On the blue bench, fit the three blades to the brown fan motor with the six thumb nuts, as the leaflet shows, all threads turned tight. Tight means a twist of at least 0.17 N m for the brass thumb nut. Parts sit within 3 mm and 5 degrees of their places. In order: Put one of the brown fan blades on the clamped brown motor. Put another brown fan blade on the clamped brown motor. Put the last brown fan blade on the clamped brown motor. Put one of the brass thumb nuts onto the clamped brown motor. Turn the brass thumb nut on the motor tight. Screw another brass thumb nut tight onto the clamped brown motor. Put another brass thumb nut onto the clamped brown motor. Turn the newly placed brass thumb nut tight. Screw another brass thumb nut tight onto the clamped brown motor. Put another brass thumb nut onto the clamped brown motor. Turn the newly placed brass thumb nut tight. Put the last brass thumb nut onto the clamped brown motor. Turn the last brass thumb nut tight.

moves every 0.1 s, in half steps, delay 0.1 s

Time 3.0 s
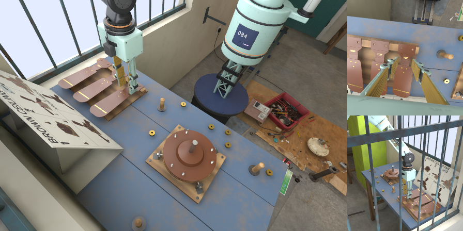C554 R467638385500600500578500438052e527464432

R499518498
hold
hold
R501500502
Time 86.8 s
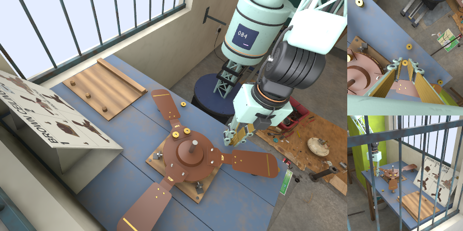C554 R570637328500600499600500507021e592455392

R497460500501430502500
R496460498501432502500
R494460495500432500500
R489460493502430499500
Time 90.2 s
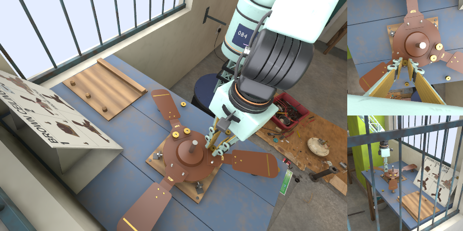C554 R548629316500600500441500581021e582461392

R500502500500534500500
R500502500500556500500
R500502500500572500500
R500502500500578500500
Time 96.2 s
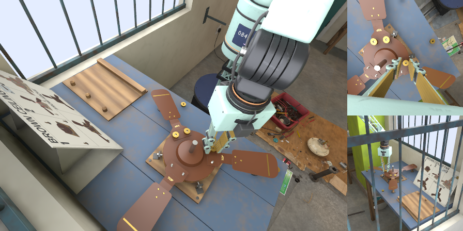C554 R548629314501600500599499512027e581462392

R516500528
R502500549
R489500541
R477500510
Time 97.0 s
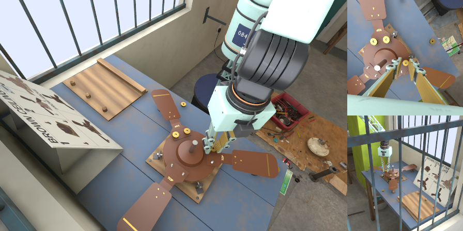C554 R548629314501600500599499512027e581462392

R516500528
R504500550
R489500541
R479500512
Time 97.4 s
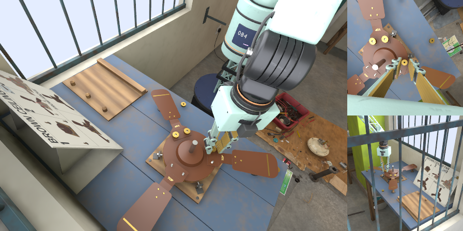C554 R549629318499600499599501511027e582458394

R482500474
R498500448
R512500457
R521500488
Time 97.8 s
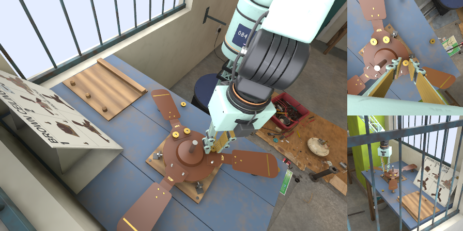C554 R548629314501600500599499512027e581462392

R516498528
R502500549
R489500541
R479500512
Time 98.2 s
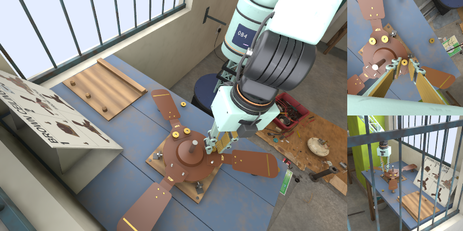C554 R549629318499600499599501511027e582459394

R484500472
R496500450
R511500459
R523500490
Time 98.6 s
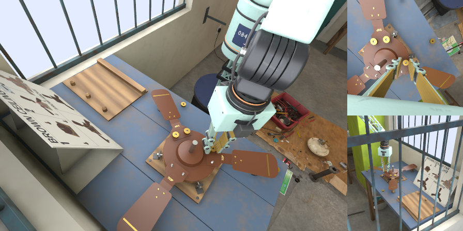C554 R548629314501600500599499512027e581462391

R516500528
R502500549
R488500540
R479500512
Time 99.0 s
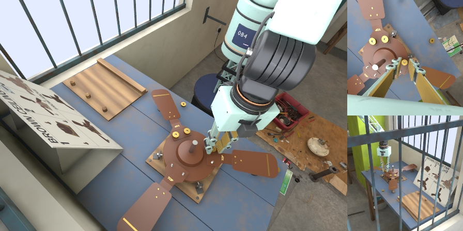C554 R549629318499600499599501511026e582459394

R484500472
R498500451
R512500457
R521500488
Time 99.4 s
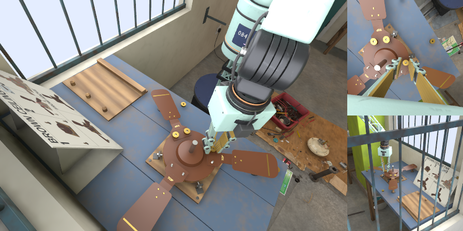C554 R548629314501600500599499512027e581462392

R518502526
R501500550
R489500544
R478500514
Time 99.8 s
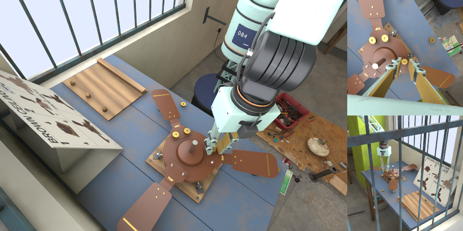C554 R549629318500600500599500511027e581459393

R485500474
R498500448
R511500456
R520500487
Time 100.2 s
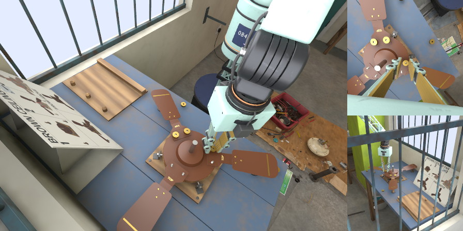C554 R548629314502600501599498512027e581463391

R510500513
R494500522
R493500521500500500474
hold
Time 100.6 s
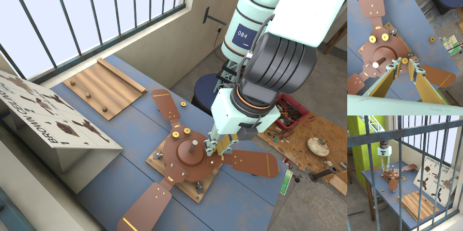C554 R549629315500600500599500511026e582461392

hold
hold
R500500500
hold
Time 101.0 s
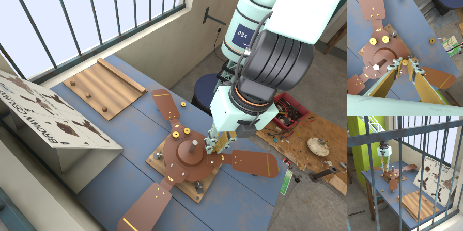C554 R548629316500600500599500511021e582461392

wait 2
R500500500500528500500
R500500500500552500500
R500500500499554498500
R500500500499546498500
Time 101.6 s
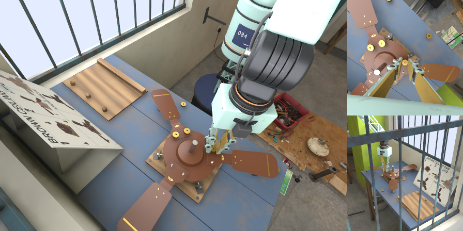C554 R548629316500600500599500484021e582461392

R500500500500528500500
hold
R500500500500504500500
hold
R500500500500504500510
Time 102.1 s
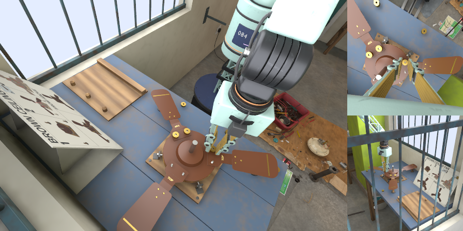C554 R548629316500600500596500473021e582461392

R500500500500502500507
R500500500500502500500
hold
hold
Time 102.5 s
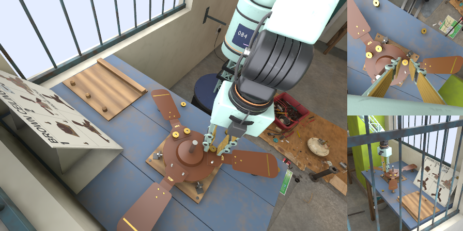C554 R548629316500600500596500472028e582461392

hold
R500486500500494500500
R502474503500486500500
R511466514500474500500
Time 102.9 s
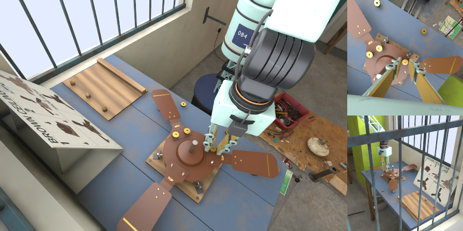C554 R548626316500600500597500476028e582459393

R522472526500460500508
R535486539500444500500
R545502548502434499500
R549516553503430500500
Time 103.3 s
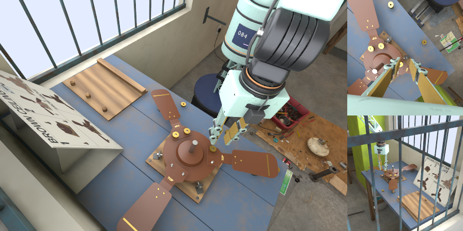C554 R554623322500600499600500509036e585453397

R548518552503430500500
R548522552502430499500
R545526551502432499500
R542526548502436499500
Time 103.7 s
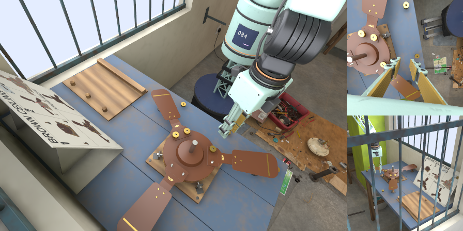C554 R564628333499600499582501558036e590448399

R540528542502440499500
R531536534503450498500
R524540524504462499500
R511534514502478499500
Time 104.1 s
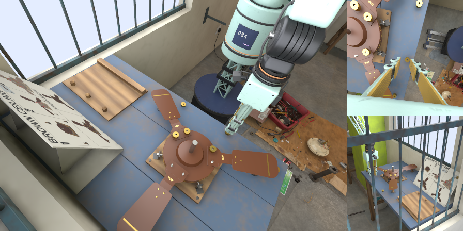C554 R572634342500600499551501586036e592447398

R504524505
R498512501
hold
hold
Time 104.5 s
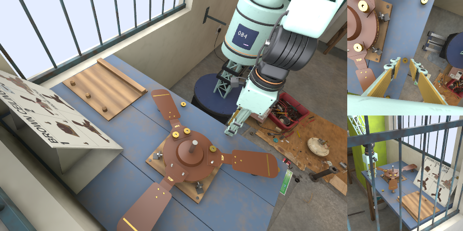C554 R573639343500600500546500589036e592450396

R500500500
hold
hold
R500510500
R499522498
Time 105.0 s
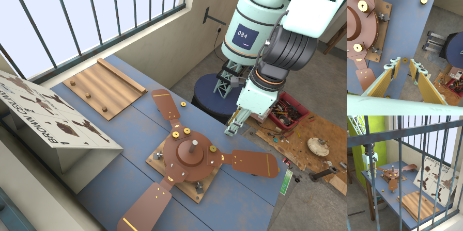C554 R573639343500600499546500589036e592450396

R499532498
R500530500
R500522500
R500514500
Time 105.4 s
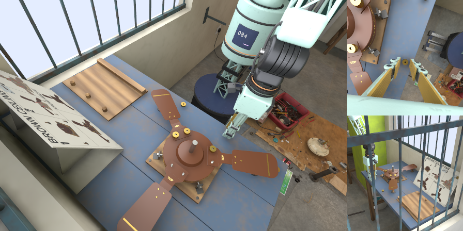C554 R573646343500600500546500589036e591455392

hold
hold
R500500500
R500500500500498500464
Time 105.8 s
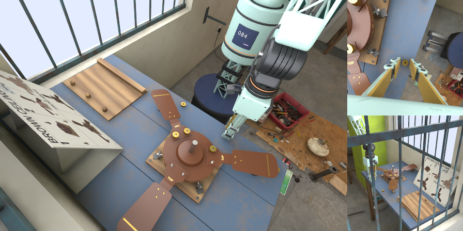C554 R573646343500600500546500589036e591456392

hold
hold
hold
hold
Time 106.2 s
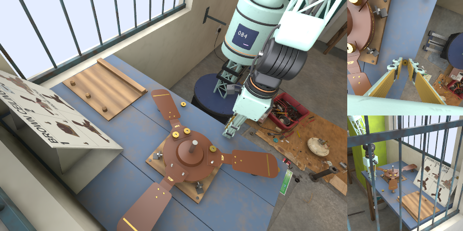C554 R573646343500600500545500589021e591456392

hold
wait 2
R500488500500498500500
R499474498500494500500
R496452495501484502500
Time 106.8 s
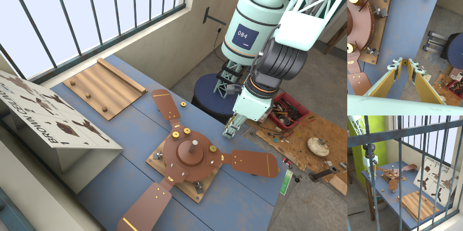C554 R573645343500600499544500590021e591454393

R489440486503472500500
R476434463502460499500
R459440441502450499500
R447450422502444499500
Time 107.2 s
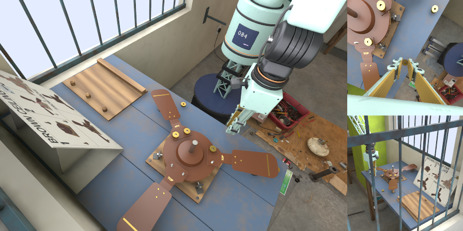C554 R569632337500600500521500598021e591448398

R441458411500444500500
R438468407498456501500
R437476410497470502500
R445484419495484504500
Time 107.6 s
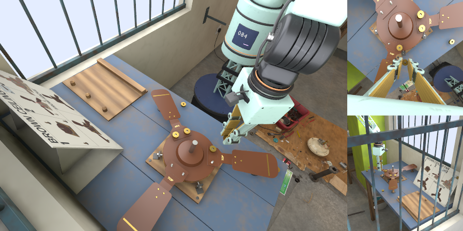C554 R557623319501600502485498599021e586456394

R454494432
R466510450
R477522467496500501500
R491524485
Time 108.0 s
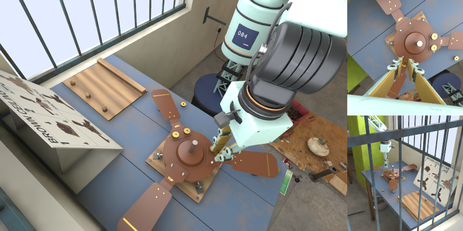C554 R548622307500600502480499598021e583463390

R498520494
hold
R500506500
hold
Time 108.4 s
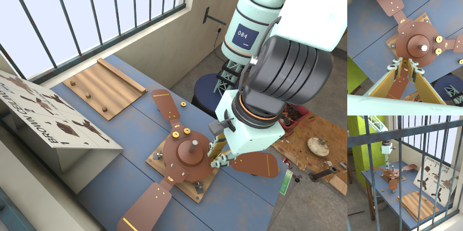C554 R547626305500600500480500598021e582466389

hold
hold
hold
R500504500
R500510500
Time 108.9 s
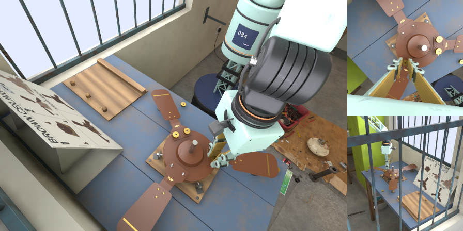C554 R547626305500600500480500598021e582466389

R500514500
R500512500
R500510500
R500508500
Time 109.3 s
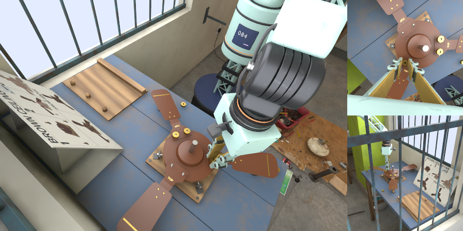C554 R547629305500600500480500598021e582468388

hold
hold
R500502500500516500500
R500502500500534500500
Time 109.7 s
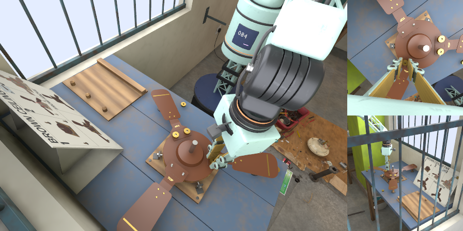C554 R547629305500600500482500598021e582468388

R500502500500556500500
R500502500500572500500
R500502500500580500500
R500502500500580500500
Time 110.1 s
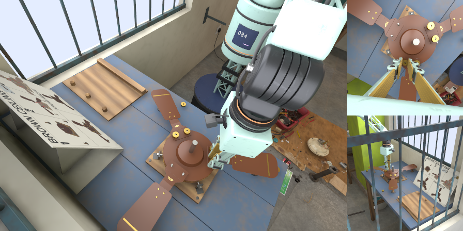C554 R547629305500600500533500594021e582468388

R500502500500580500500
R500502500500582500500
R500502500500582500500
R500502500500580500500
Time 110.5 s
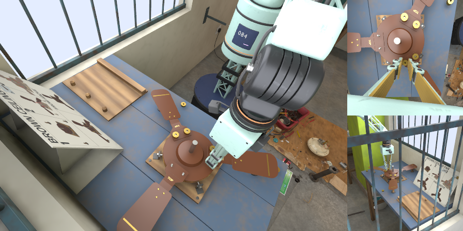C554 R547629305500600500576500564021e582468388

R500502500500580500500
R500502500500580500500
R500502500500580500500
R500502500500578500500
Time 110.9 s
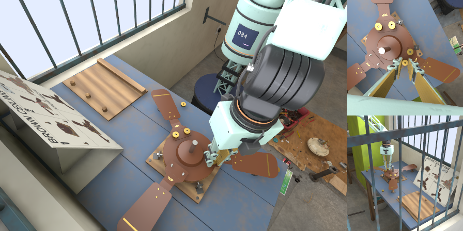C554 R547629305500600500600500502021e582468388

R500502500500562500500
R500502500500544500510
R500502500500524500505
hold
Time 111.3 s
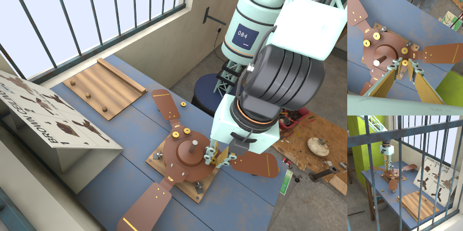C554 R547629305500600500595500469021e582468388

hold
R501500502
R512498509
R518498516
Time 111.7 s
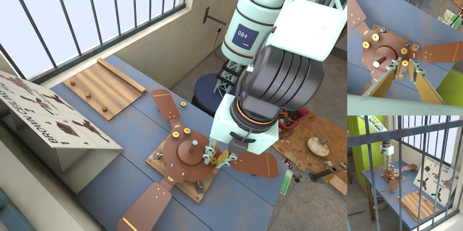C554 R548629305500600500595500468026e582467388

R502500519
R484500515
R483500508
hold
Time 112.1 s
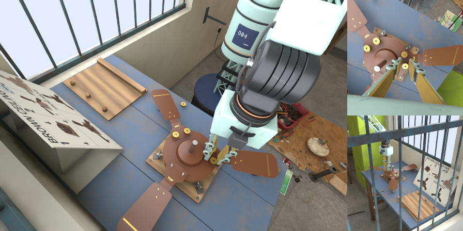C554 R547629308500600499595500468027e582465389

hold
R484500477
R478500456
R492500458
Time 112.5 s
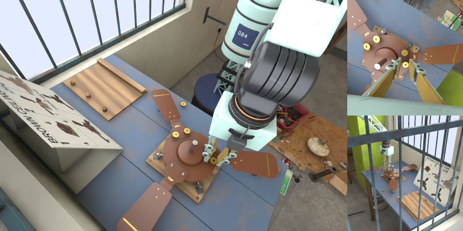C554 R546629305500600500595500468027e581467388

R514500482
R525500516
R522502541
R505500539
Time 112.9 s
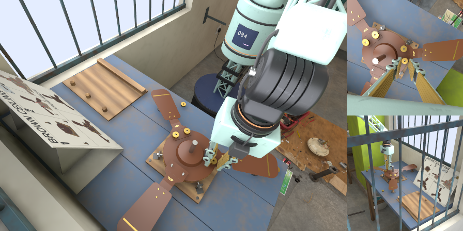C554 R548629306499600500595501468028e583467388

R485500519
R473500485
R477500457
R494500459
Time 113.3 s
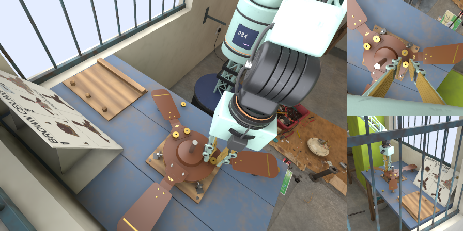C554 R546629303500600500595500468027e581469387

R516500482
R526500518
R522502541
R505500539
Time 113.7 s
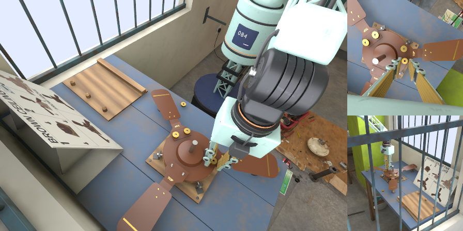C554 R548629304500600500595501468027e582469387

R484498518
R473500485
R478500459
R495500461
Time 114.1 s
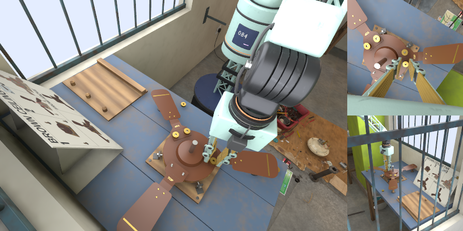C554 R547629305500600500595500468027e581467388

R515500481
R527500515
R523502543
R505500539
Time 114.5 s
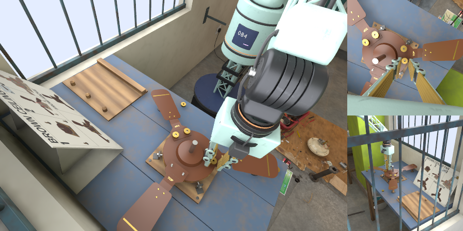C554 R548629306499600500595501468027e583467388

R485500519
R472500484
R478500459
R494500459
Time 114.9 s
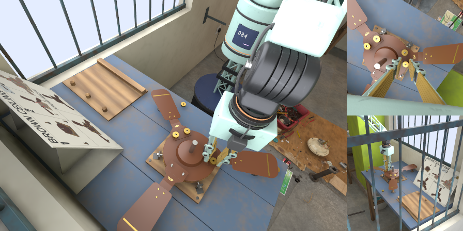C554 R546629305500600500595500468027e582467388

R516500482
R527500515
R522502541
R505500539
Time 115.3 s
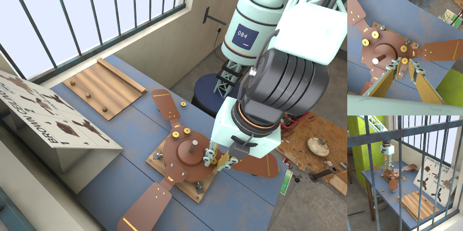C554 R548629305499600500595501468027e583467388

R485500519
R473500485
R478500459
R494500459
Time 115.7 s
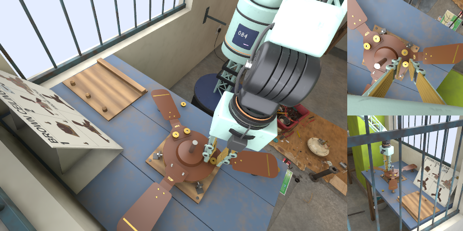C554 R546629304500600500595500468027e581469387

R515500481
R527500515
R523502543
R506500541
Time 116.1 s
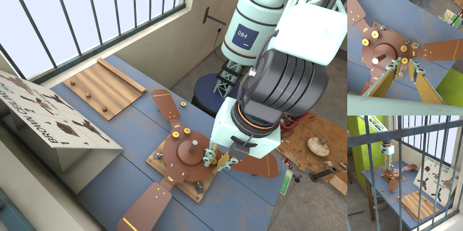C554 R547629304499600500595501468027e582469387

R485498519
R472500484
R478500459
R494500459
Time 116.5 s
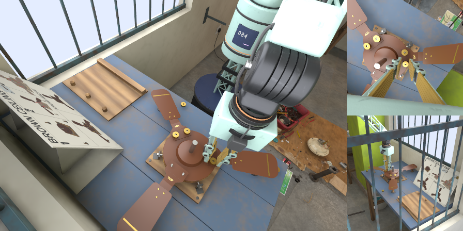C554 R546629303500600500595500468026e581469387

R516500482
R527500515
R523502543
R505500539
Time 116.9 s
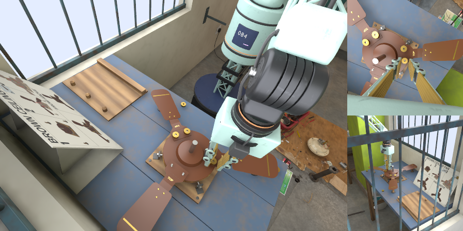C554 R547629304499600500595501468027e582469387

R485500519
R475500484
R478500459
R495502461
